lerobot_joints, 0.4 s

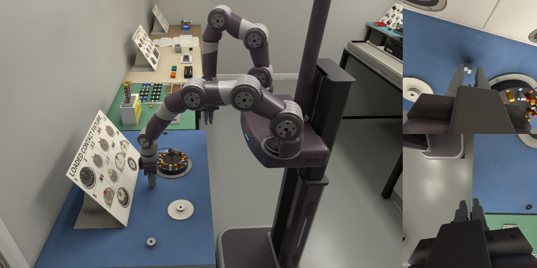R joints 19 12 43 123 2 2 -123, 276 -263 121, 0 0 -100, 98 19 0, 14. L joints -15 58 26 60 0 35 17, 532 65 37, 1 0 -100, 5 -100 0, 26. Torso joints 833. Base. Camera 374 963 877, -4 -83 -56, -100 5 0
{"right_j1.pos": 19.1, "right_j2.pos": 12.0, "right_j3.pos": 42.7, "right_j4.pos": 123.3, "right_j5.pos": 2.4, "right_j6.pos": 2.2, "right_j7.pos": -122.5, "right_grip.pos": 15, "left_j1.pos": -14.7, "left_j2.pos": 58.4, "left_j3.pos": 25.9, "left_j4.pos": 59.8, "left_j5.pos": 0.2, "left_j6.pos": 35.4, "left_j7.pos": 17.4, "left_grip.pos": 28, "t1.pos": 832.6, "forward.pos": 0.0, "left.pos": 0.0, "turn_left.pos": 0.0}

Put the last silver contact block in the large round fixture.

{"right_j1.pos": 19.1, "right_j2.pos": 12.0, "right_j3.pos": 42.7, "right_j4.pos": 123.3, "right_j5.pos": 2.4, "right_j6.pos": 2.2, "right_j7.pos": -122.5, "right_grip.pos": 15, "left_j1.pos": -14.7, "left_j2.pos": 58.6, "left_j3.pos": 26.0, "left_j4.pos": 59.7, "left_j5.pos": 0.2, "left_j6.pos": 35.1, "left_j7.pos": 17.5, "left_grip.pos": 28, "t1.pos": 832.6, "forward.pos": 0.0, "left.pos": 0.0, "turn_left.pos": 0.0}
